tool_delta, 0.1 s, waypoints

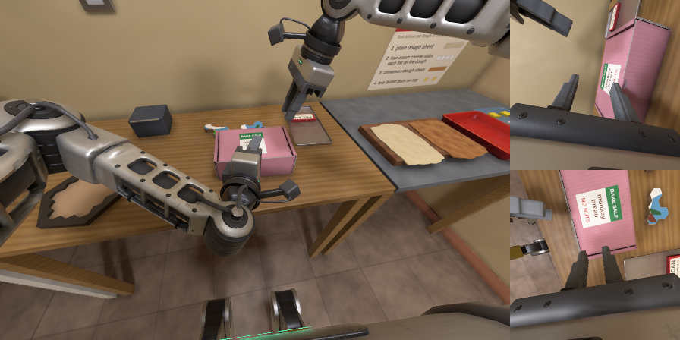R 82 214 387, -27 96 7, -12 -10 99, 23. L 3 271 302, 19 17 97, -3 99 -17, 50. Base. Head -6 48. Camera 1213, 0 74 67, 100 0 0

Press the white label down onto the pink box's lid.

R488498484500500500500 L500500500 B501500500
